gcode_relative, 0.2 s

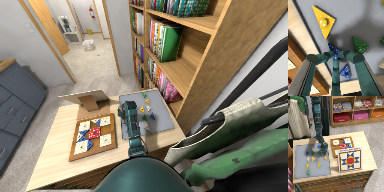R 514 134 872, 0 0 -100, -58 -82 0, 12, tips 0 -15 153, 13 7 153, -12 7 153. Base. Camera 110 -2 1571, 69 -1 -72, -2 -100 0

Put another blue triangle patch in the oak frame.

G91 G1 X0.0 Y0.0 Z0.0 A0.0 B0.0 C0.0 S0.0
M100 (thumb) 0.0 8.5 -3.9
M100 (index) -11.2 -5.7 -5.8
M100 (middle) 11.3 -5.7 -5.9
